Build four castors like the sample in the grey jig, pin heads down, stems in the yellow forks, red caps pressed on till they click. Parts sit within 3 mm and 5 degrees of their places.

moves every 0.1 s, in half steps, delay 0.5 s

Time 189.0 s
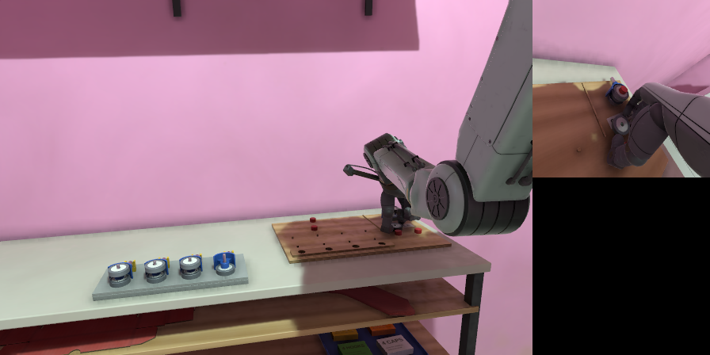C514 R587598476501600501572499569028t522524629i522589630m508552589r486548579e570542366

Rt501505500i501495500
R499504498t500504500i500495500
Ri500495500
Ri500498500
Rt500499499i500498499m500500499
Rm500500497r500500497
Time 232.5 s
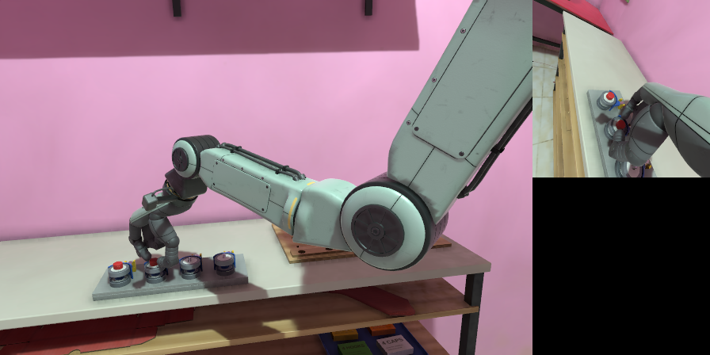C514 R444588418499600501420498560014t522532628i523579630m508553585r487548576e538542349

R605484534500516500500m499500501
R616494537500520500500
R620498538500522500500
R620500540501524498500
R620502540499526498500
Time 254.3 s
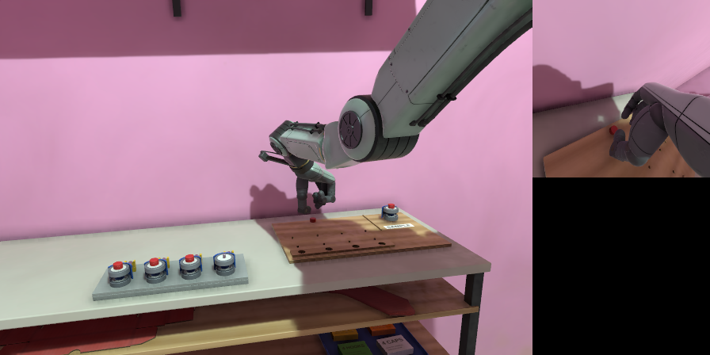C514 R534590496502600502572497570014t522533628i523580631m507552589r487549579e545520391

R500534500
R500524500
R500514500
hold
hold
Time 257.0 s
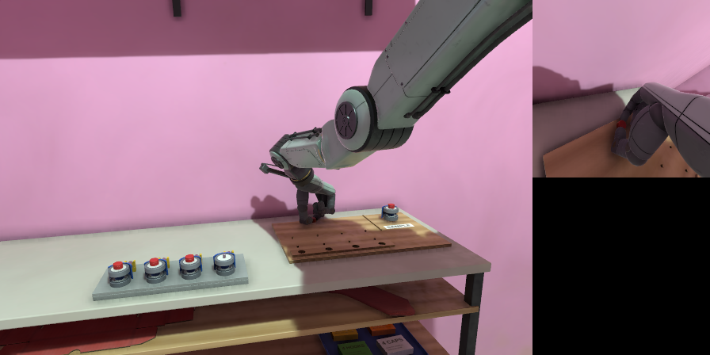C514 R535598496502600502572497569005t522538629i524572630m508553585r487549575e544517393

R465450453500492500500
R454460440498490499500
R441470427498486499500
R429484409498480499500
R423496399498476499500
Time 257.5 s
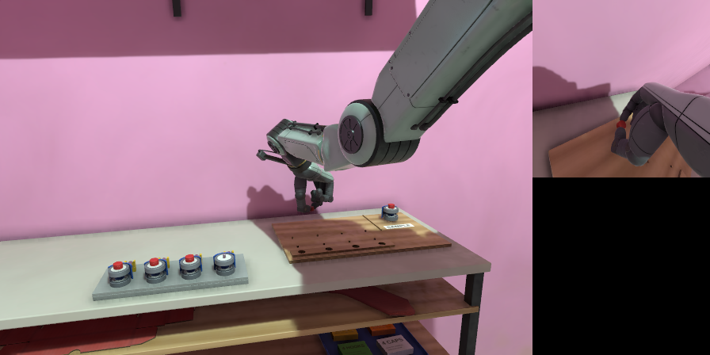C514 R532585492501600502571497570005t522538629i524572631m508553584r487549575e545524387

R422500397500476500500
R421502399500476500500
R421502399498474499500
R419502398498474499500
R420502396498476499500
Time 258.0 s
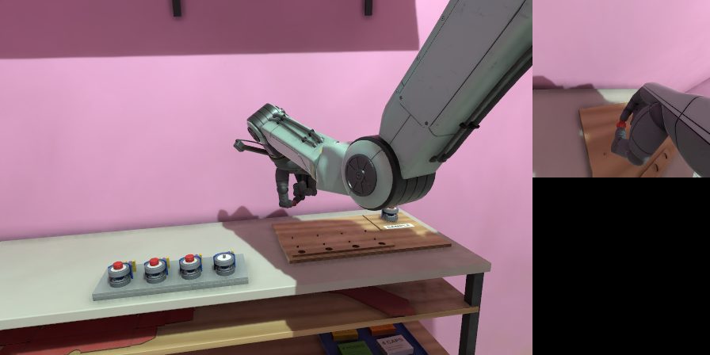C514 R517579473501600502561497579005t522538629i524572631m508553584r487549575e543534373

R423504399498478501500
R427508406498482501500
R439514424498486499500
R456518447498490499500
R475520469
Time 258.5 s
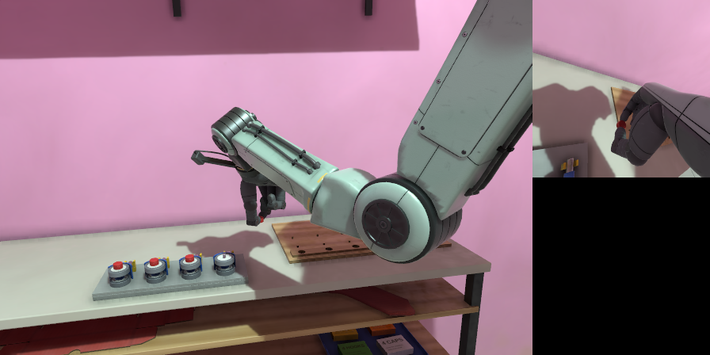C514 R493579442501600503539496592005t522538629i524572631m508553584r487549575e543544350

R489516487
R497510497
R498504499
Rt501502499r500501499
hold
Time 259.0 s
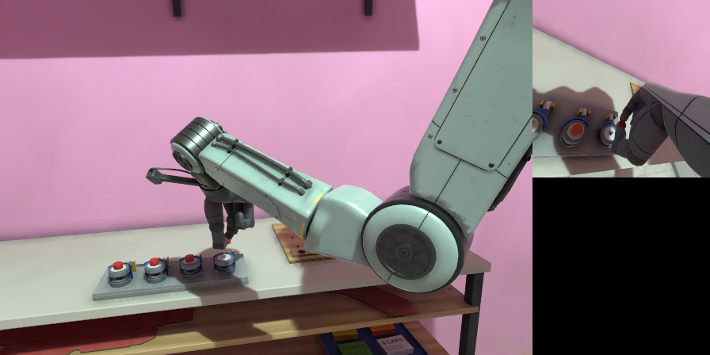C514 R479583423501600503528497596005t522538629i524572631m508553584r487549575e542545343

R500500500
hold
hold
R500504500
R500512500502500499500
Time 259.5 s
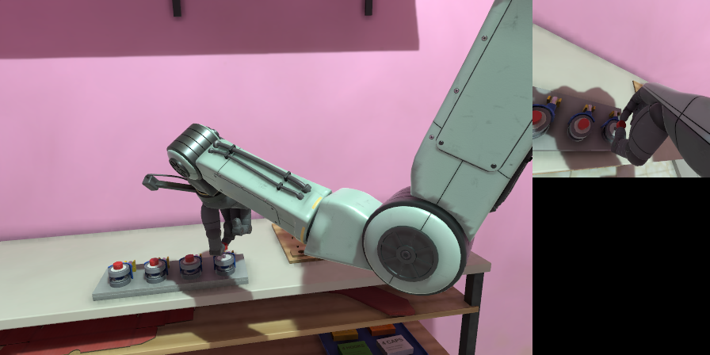C514 R479584423501600502528497596005t522538629i524572631m508553584r487549575e542545342

R502516501
R502514499
R500510500
R500510500
hold
hold
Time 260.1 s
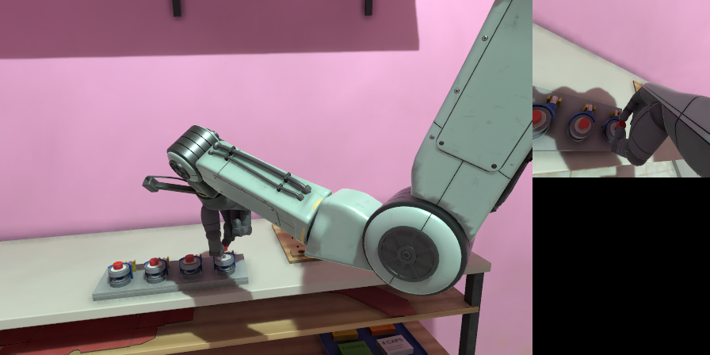C514 R479586423502600503528496596005t522538628i524572631m508553584r487550574e543546342

hold
Rt500501500i500499500
Rt500499500i500501500
hold
Rt500499500
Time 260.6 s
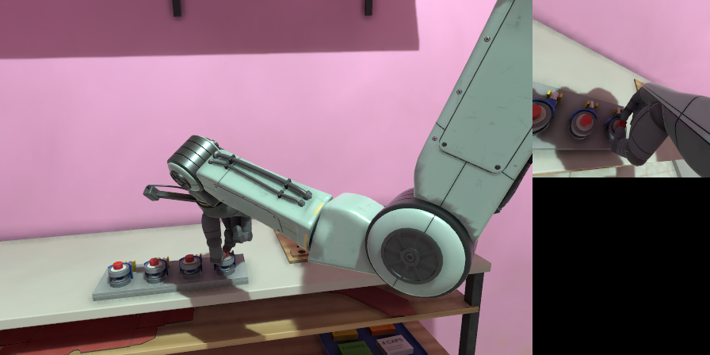C514 R479588423502600503528496596005t522538628i524572631m508553584r487550574e543546342

Rt500499500i500501500
Rt500498500i500502500
Rt500495500i499506500m500500501r500500501
Ri499506500m500500502r500499503
Rt500498500m500500504r500499504
Rm500500503
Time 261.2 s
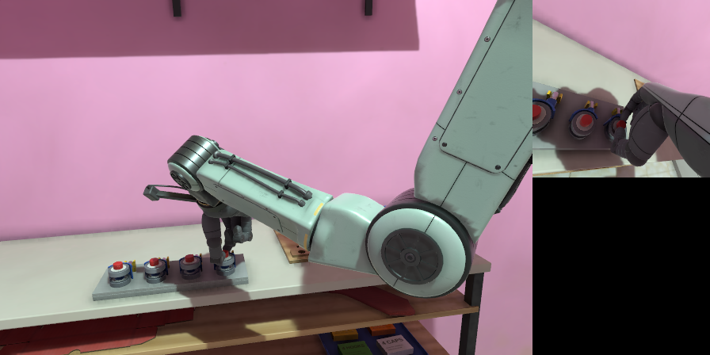C514 R479588423502600503528496596006t522537629i524573631m508553584r487550574e543546342

R500496500m500500503r500500502
R500486500
R500480500r500500501
R500482500
R501486504
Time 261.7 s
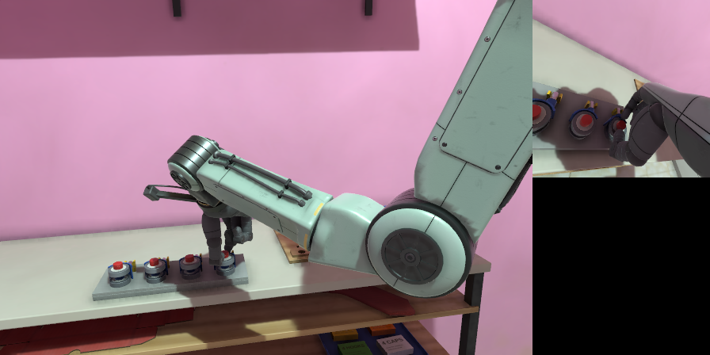C514 R479588423502600503528496596014t522532628i523579631m508552587r487549577e543546342

R501490511498500501500
R502496515
R505498520496500501500
R506502518496500501500
R503506513498500501500
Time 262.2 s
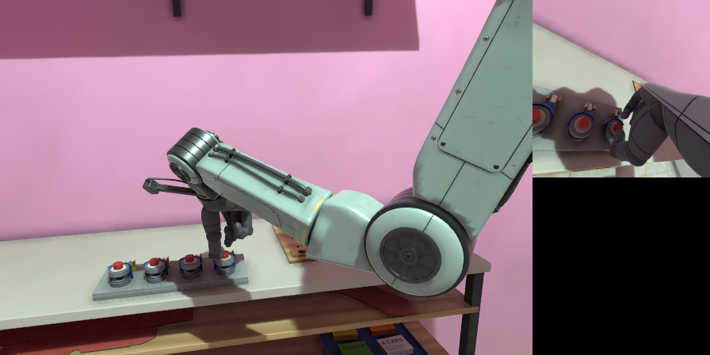C514 R479584423502600503528496596014t522533628i523580631m508552589r487549579e543546342

R502510507
R499510502
R498512499
R499516498
R499518496
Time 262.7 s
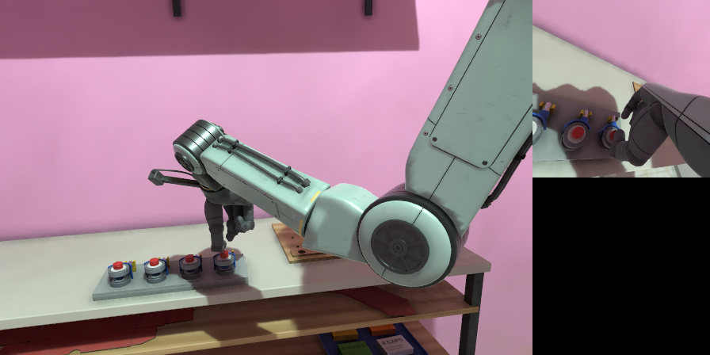C514 R480584427501600500528499596014t522533628i523580631m508552589r487549579e542545345

R500524494
R500528494t500498503
R499532496t501497504
R501532496
Rt502495507
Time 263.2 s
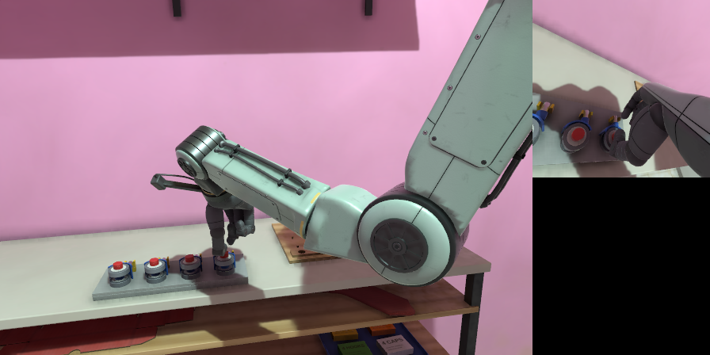C514 R480586428500600500528500596013t522534627i523580631m508552589r487549579e542545345

Rt502494508
Rt502493509
Rt503493508
R504528499t503492509
R504522501t503491509
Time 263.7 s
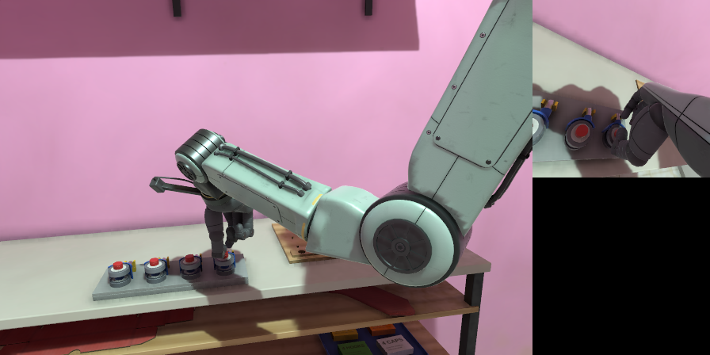C514 R479587427499600500528500596010t521537624i523580631m508552589r487549579e542545345

R503512503t503490509
R505504503t503490509
R504500501
R501496498t502492505
R500496494t501493503
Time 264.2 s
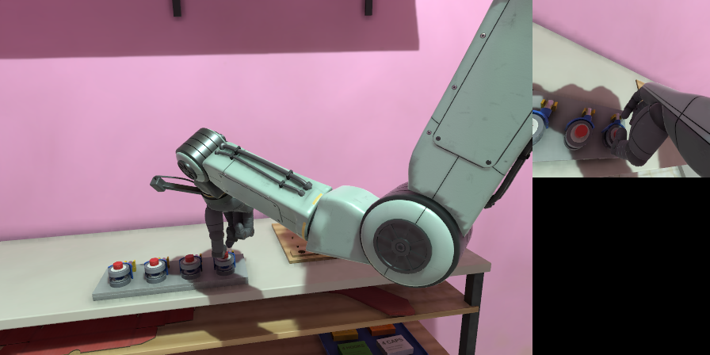C514 R479587427499600500528501596011t522536626i523580631m508552589r487549579e542545345

R497498489t500495501
R496498482502500499500t500498499
R495498478504500499500t499502498
R495502480t498506496
R496506484502500499500t498506496
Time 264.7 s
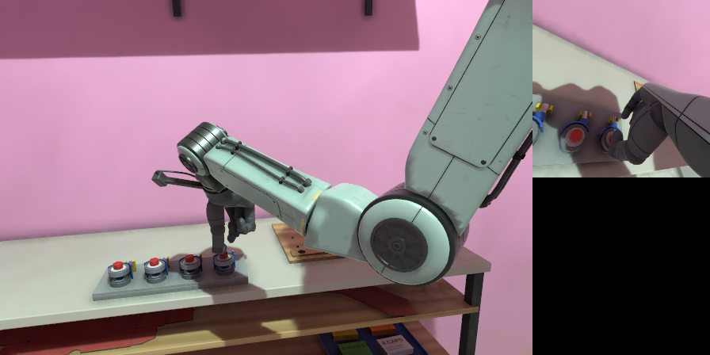C514 R480585428500600500528501596016t524530633i523580631m508552589r487549579e542545345

R498510491
R499514496t500502498
R501514498
R500514500
R500510500
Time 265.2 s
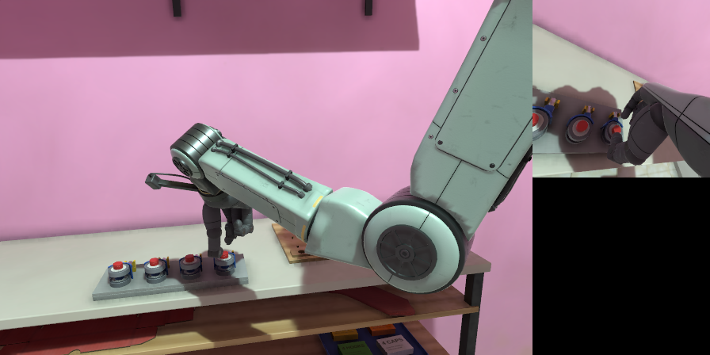C514 R479584424500600502528498596018t523528632i523580631m508552589r487549579e543545343

R500506500
hold
hold
hold
Rt500502500i501496500
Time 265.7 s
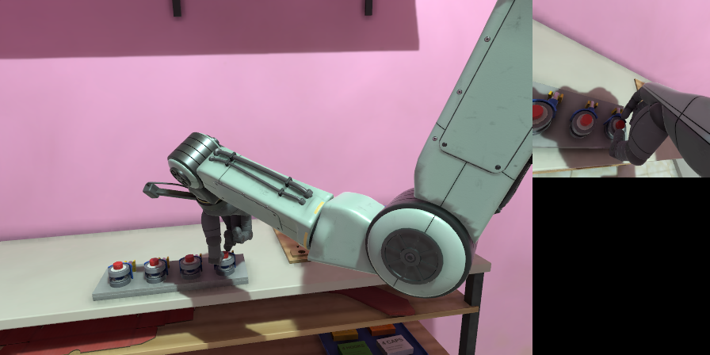C514 R479588422501600502528497596014t522533629i523580631m508552589r487549579e543546342

Rt500504500i501495500
Ri501495500
Rt500503500i500495500
Rt500502500i500495500
Rt500502500i500494500
Rt500502500i500499499
Rt500500499i500498498m500500499
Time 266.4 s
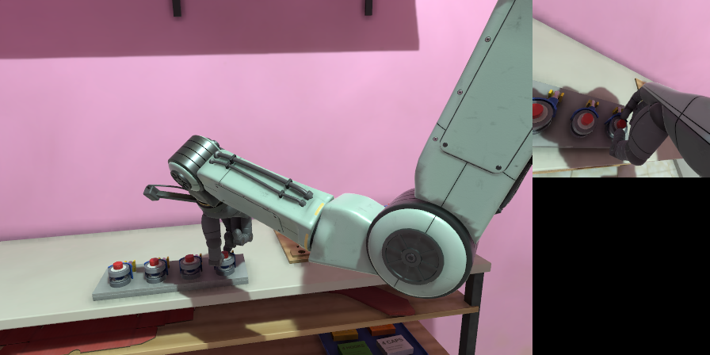C514 R479588422501600502528497596009t522535629i524576631m508552589r487549579e543546342

Rt500501499i500498498m500500496r500500497
Rr500500496
R500498500t500503499i500497499m500500496
R500494500m500500496r500500497
R500494500m500500496r500500497
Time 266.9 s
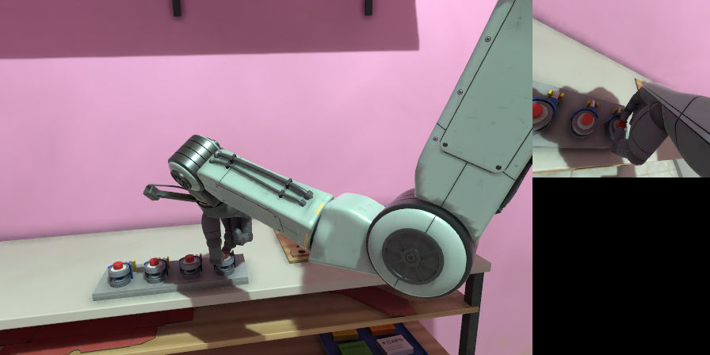C514 R479588422501600502528497596005t522538629i524572631m508552589r487549579e543546342

Ri501497499m500500497r500501497
R500498500m500501498r500501497
Rr500501498
hold
hold
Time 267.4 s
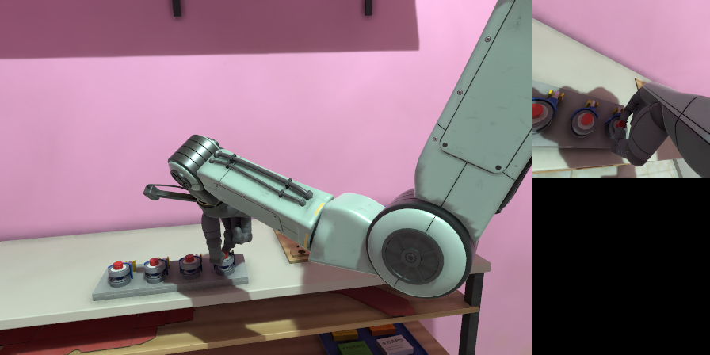C514 R479588422501600502528498596005t522538628i524571630m508552584r487549575e543546342

R500502500
R500504500
R500504500
hold
hold
hold
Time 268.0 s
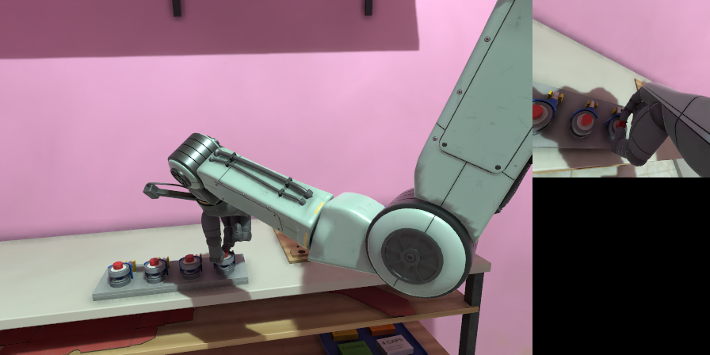C514 R479588422501600502528497596005t522538628i525570631m508553581r487550571e543546342

Rt501502500i500498500
Rt500500499i500499500
Rt500499500i500501500
Rt500499500
Rt500499500i500501499
Rt500498500i500502500
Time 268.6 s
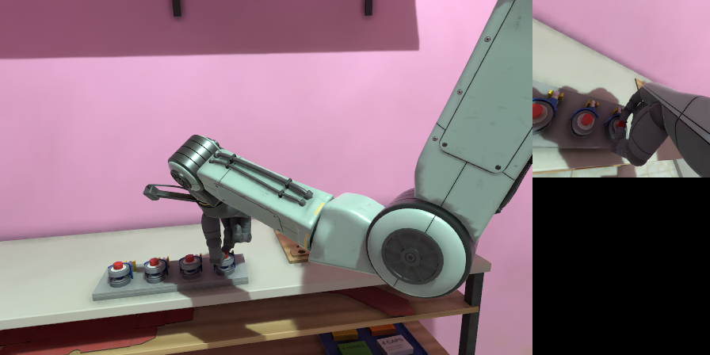C514 R479588422501600502528497596005t522538629i525571631m508553581r487550571e543546342

Rt500495500i499506500
Rt500492501i499510500m500499504r500499504
Rt500491500i498511499m500499506r500499506
Ri499508500m500500507r500499506
Rt500498500m500500505r500500504
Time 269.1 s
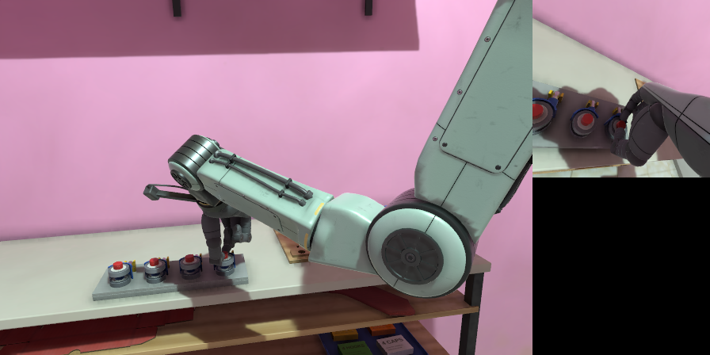C514 R479588422501600502528497596008t522536628i525572631m508553581r487550571e543546342

Rr500500503
R500494500
R500484500m500500501
R500464500
R500442500
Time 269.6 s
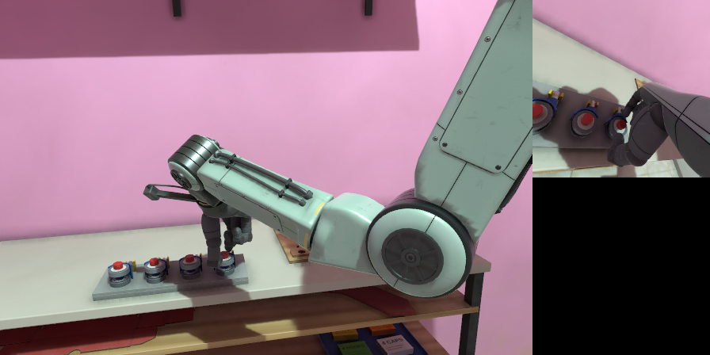C514 R479588422501600502528497596024t522526629i523585631m508553588r487549578e543546342

R502420501
R505400503
R518404509
R535430517
R543460524
